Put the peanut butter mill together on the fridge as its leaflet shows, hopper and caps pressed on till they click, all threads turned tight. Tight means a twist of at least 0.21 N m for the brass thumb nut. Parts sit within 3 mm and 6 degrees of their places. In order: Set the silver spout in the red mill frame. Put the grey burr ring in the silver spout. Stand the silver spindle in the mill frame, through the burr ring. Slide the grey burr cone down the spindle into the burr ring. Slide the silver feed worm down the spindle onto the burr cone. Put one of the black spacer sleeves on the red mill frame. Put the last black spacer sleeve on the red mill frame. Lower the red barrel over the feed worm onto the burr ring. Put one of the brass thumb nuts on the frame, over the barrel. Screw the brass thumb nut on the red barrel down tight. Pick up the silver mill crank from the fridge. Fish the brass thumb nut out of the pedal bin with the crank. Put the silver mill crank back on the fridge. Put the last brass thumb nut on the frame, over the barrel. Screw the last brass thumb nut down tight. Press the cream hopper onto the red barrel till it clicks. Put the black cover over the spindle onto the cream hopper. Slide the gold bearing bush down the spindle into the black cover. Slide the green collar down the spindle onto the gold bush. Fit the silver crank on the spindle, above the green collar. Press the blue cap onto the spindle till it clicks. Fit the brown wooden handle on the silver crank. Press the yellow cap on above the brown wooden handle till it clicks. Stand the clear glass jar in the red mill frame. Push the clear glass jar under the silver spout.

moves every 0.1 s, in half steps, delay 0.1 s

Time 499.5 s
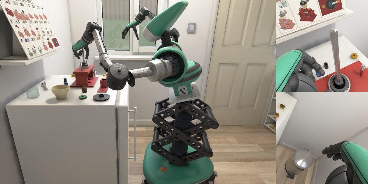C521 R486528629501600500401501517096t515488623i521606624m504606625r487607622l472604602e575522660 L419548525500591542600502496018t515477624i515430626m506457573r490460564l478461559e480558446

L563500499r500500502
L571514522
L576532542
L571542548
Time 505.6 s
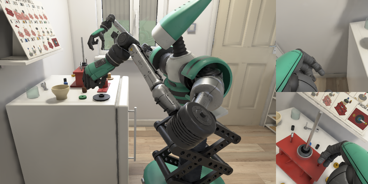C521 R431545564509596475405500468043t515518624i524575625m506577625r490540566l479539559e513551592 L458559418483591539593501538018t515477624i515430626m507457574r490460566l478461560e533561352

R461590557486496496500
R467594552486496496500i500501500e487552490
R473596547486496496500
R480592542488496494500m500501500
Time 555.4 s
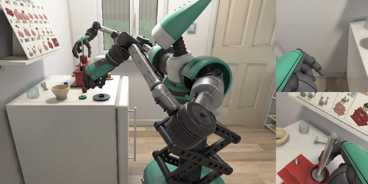C521 R415548541516591462407500463056t515511624i524582625m507583626r490541563l478540557e507532585 L458559418483591539593501538018t515477624i515430626m507457574r490460566l478461560e533561352

R483476546512502506500r500500502
R473486570516504508500r500500502
R470504588519506508500r500500502l500500501
R469524593522506508500
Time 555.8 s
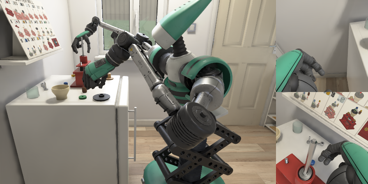C521 R410544554511595471406500465056t515511624i524582625m507583626r490541565l478540558e505528583 L458559418483591539593501538018t515477624i515430626m507457574r490460566l478461560e533561352

R474550590523506507500
R481568576523506507500
R490590559523506507500l501499501
R498598542523504510500
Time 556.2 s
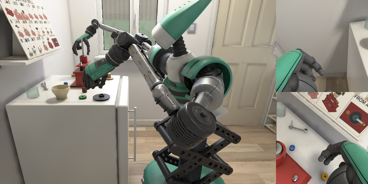C521 R406555569506599484405501468056t515511624i524582625m507583626r490541566l478540559e506533585 L458559418483591539593501538018t515477624i515430626m507457574r490460566l478461560e533561352

R506604531523504510500
R509600524522504508500
R509586518
R508566517504502502500
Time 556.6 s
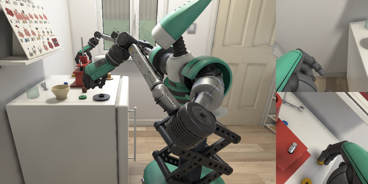C521 R407576576500600499404500470056t515511624i524582625m507583626r490541566l479539560e511546591 L458559418483591539593501538018t515477624i515430626m507457574r490460566l478461560e533561352

R506538511
R502514503
R502500499
hold
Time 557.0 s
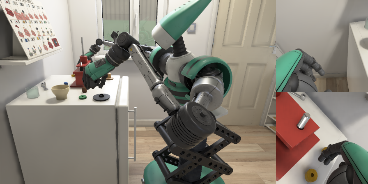C521 R408582577500600500404500471056t515511624i524582625m507583626r490541566l479539560e513549591 L458559418483591538593501538018t515477624i515430626m507457574r490460566l478461560e533561352

hold
R499514498t500505500i500495500m500495500
R499528496
R499540496t500505500i500495500m500495500
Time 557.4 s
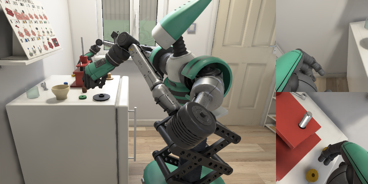C521 R408585577500600500404500471050t515514624i524578625m507579626r490541566l479539560e513550591 L458559418483591539593501538018t515477624i515430626m507457574r490460566l478461560e533561352

R499536498t500504500i500496500m500496500
R500524500t500502500i500499500m500498499
Rt500509499i500495500m500495499r500500498l500500498
Rt500499500i500499500m500499500r500499500l500501500
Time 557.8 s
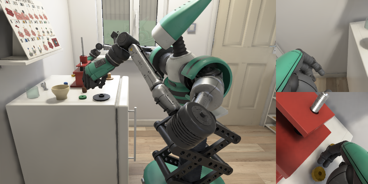C521 R408590577500600500404500471042t515518624i524575625m507575625r490541566l479539559e513551592 L458559418483591538593501538018t515477624i515430626m507457574r490460566l478461560e533561352

Rt500507499i500496499m500496499r500500499l500500499
Rt500498500i500502500m500501500r500500501l500500501
Rt500504500i500496500m500495500
hold
hold
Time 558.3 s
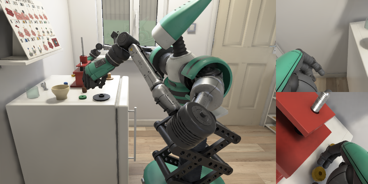C521 R408590577500600500404500471035t515522624i524572625m507572625r490540566l479539559e513551592 L458559418483591539593501538018t515477624i515430626m507457574r490460566l478461560e533561352

Rt500503500i500495500m500496500
Rt500503500i500496500m500496500
Rt500503500i500496500m500496500
Rt500503500i500495500m500495500
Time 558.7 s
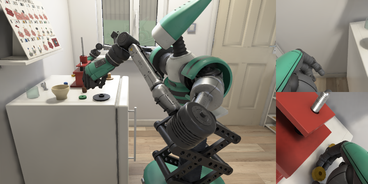C521 R408590577500600500404500471026t515525624i524566625m507567625r490540566l479539559e513551592 L458559418483591539593501538018t515477624i515430626m507457574r490460566l478461560e533561352

Rt500501500i500495500m500495500
Rt500503499i500499499m500499499
Rt501510497i499497498m500497498r500500498l500500498
Rt501518495i499495498m499495497r500500497l501500497
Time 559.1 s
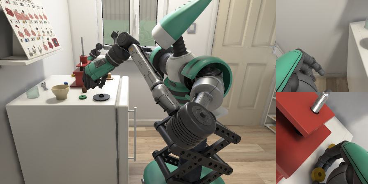C521 R408590577500600500404500471024t515525624i524564625m507564625r490540566l479539559e513551592 L458559418483591539593501538018t515477624i515430626m507457574r490460566l478461560e533561352

Ri499493498
R501488502i499492498m499493497r500500497l501501497
R503470500i499491498r500500497
R508444501l500500498
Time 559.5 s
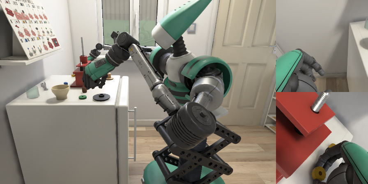C521 R408589577500600500404500471021t515528623i524565625m506564625r490540562l479540556e513551592 L458559418483591539593501538018t515477624i515430626m507457574r490460566l478461560e533561352

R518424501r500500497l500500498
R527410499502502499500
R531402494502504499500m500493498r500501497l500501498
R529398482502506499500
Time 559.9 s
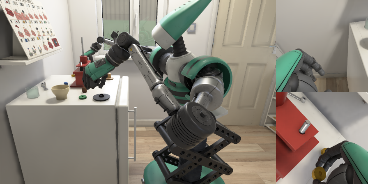C521 R411574577500600500404500472021t515528623i524565625m506564624r490540559l479540554e514550592 L458559418483591539593501538018t515477624i515430626m507457574r490460566l478461560e533561352

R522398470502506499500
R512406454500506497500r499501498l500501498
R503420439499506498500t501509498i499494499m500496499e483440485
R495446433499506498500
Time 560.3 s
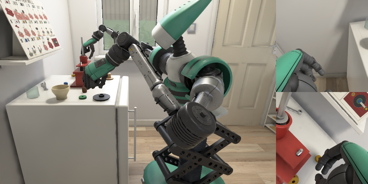C521 R415553568501600500403501477000t516542620i523556623m506557622r490542556l478541551e512540590 L458559418483591538593501538018t515477624i515430626m507457574r490460566l478461560e533561352

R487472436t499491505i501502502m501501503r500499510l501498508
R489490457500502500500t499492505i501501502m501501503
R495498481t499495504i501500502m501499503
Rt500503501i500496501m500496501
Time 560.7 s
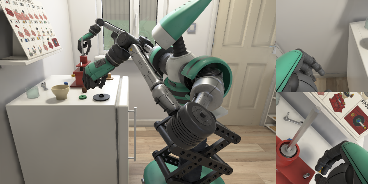C521 R413549559501600501402501479007t515535624i524557625m506557625r490540565l479539558e510534588 L458559418483591539593501538018t515477624i515430626m507457574r490460566l478461560e533561352

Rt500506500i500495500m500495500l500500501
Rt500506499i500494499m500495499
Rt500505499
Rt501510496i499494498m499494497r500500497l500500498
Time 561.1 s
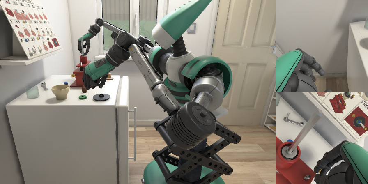C521 R413549559501600500402501479000t515541624i524551625m507552625r490541566l479539560e510534588 L458559418483591539593501538018t515477624i515430626m507457574r490460566l478461560e533561352

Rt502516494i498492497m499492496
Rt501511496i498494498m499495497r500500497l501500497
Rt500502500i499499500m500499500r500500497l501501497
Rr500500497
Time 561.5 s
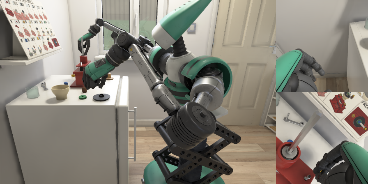C521 R413549559501600500402501478000t515543624i524550625m506550624r490540563l479539557e510534588 L458559418483591539593501538018t515477624i515430626m507457574r490460566l478461560e533561352

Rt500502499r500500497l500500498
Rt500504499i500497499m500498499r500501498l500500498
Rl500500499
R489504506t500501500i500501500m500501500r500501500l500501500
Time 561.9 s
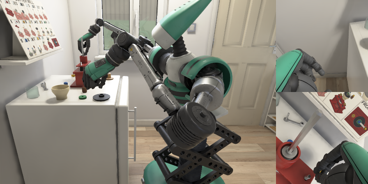C521 R413549559501600500402501478000t515542624i524551626m506551625r490541560l479540554e510534588 L458559418483591539593501538018t515477624i515430626m507457574r490460566l478461560e533561352

R470512516t500489501i502512501m500512501r500500502l500500502
R447530529t500478501i502522501m501519501r500500504l501498503
R431548539t500475500i500520500m500523500l501498503
R424568542i499517499m500517499r500500502l501499503
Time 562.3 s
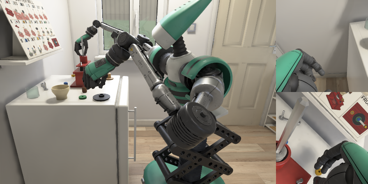C521 R404555564502600500402502478028t515525625i526569626m507568626r490541563l479539557e506531584 L458559418483591538593501538018t515477624i515430626m507457574r490460566l478461560e533561352

R427580543500502503500r500500502l500500502
R433590538
R441594534m500501500l500500501
R451588529r500499501
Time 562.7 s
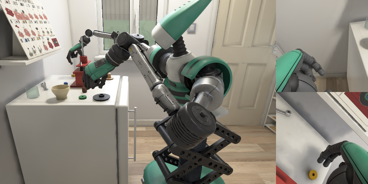C521 R389574573501600500402501479046t515516624i524577625m507577625r490541565l479539559e497531579 L458559418483591538593501538018t515477624i515430626m507457574r490460566l478461560e533561352

R462574523
R477548513500500503500
hold
R498502501
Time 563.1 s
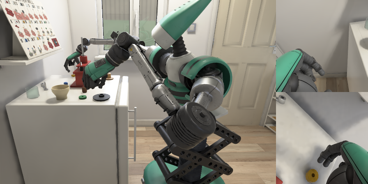C521 R385583575501600500402501479046t515516624i524577625m507577625r490540566l479539559e492534576 L458559418483591538593501538018t515477624i515430626m507457574r490460566l478461560e533561352

hold
hold
R499514498t500503500i499497500m500498500
R499528498t500505500i499498500
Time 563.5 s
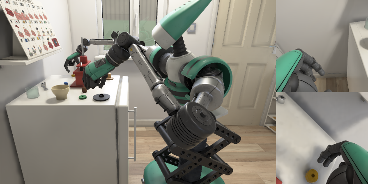C521 R385583575500600500402500479046t515516624i524577625m507577625r490540566l479538559e492535576 L458559418483591539593501538018t515477624i515430626m507457574r490460566l478461560e533561352

R500538497t500502500
R500536500t500505500i500498500m500498500l500501500
R500524500t500499500i500499500m500499500
hold
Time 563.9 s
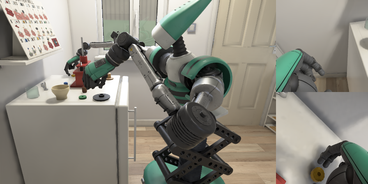C521 R385590575500600500402500479039t515521624i523574625m507575625r490540566l479539559e491537576 L458559418483591539593501538018t515477624i515430626m507457574r490460566l478461560e533561352

Rt500498500
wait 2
Rt500505500i500495500m500496500
hold
Rt500505500i500495500m500496500
